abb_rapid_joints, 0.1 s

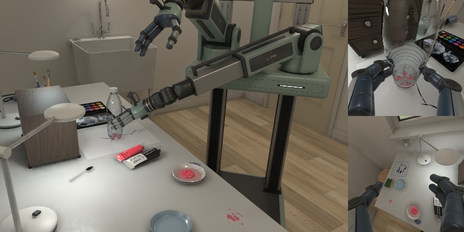R joints 11 117 32 0 -69 111, 623 -283 442, 73 -14 -67, -41 -87 -26, 100, tips 0 -59 146, 12 58 146, -12 58 147. L joints -57 71 189 59 -25 20, 390 -525 82, 11 -86 -50, -99 -13 0, 55, tips 0 37 145, 12 -35 146, -12 -35 146. Torso joints 632. Camera 1498 0 623, -89 -23 -39, -26 97 2
T_ROB_R: MoveAbsJ [11.0,116.9,31.5,-0.2,-68.9,110.8], vmax, fine, tool0;
T_ROB_R: g_MoveTo 99.6;
T_ROB_R: Set_thumb [0.0,-58.9,145.7];
T_ROB_R: Set_index [11.5,58.0,146.3];
T_ROB_R: Set_middle [-11.5,57.6,146.8];
T_ROB_L: MoveAbsJ [-57.2,71.1,189.3,59.5,-25.4,19.9], vmax, fine, tool0;
T_ROB_L: g_MoveTo 54.6;
T_ROB_L: Set_thumb [0.0,36.7,145.2];
T_ROB_L: Set_index [11.5,-34.8,146.3];
T_ROB_L: Set_middle [-11.5,-35.2,146.4];
Set_torso [632.1];

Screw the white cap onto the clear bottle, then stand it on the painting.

T_ROB_R: g_MoveTo 100.2;
T_ROB_R: Set_thumb [0.0,-59.1,145.6];
T_ROB_R: Set_index [11.5,58.6,146.2];
T_ROB_R: Set_middle [-11.5,58.0,146.7];
T_ROB_L: MoveAbsJ [-57.2,70.9,190.5,59.8,-25.3,19.5], vmax, fine, tool0;
T_ROB_L: g_MoveTo 40.1;
T_ROB_L: Set_thumb [0.0,16.6,141.1];
T_ROB_L: Set_index [11.5,-18.9,143.2];
T_ROB_L: Set_middle [-11.5,-19.2,143.3];
